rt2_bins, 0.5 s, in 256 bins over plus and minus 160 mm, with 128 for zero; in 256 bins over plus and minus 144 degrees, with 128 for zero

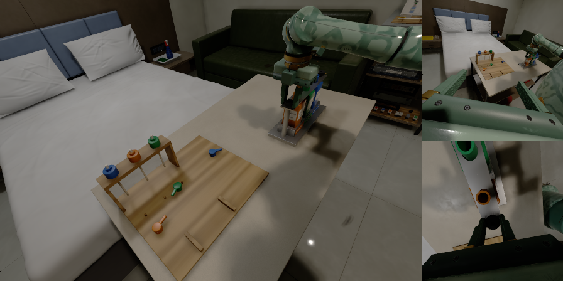R 76 -622 162, -1 0 -100, -60 80 0, 29. L 394 108 425, 14 -93 -35, -99 -13 -6, 110. Base. Camera 350 -117 509, -1 -74 -67, -99 12 -12

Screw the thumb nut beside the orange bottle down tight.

0 128 128 128 128 128 74 254 128 128 128 128 128 128 0 128 128 128
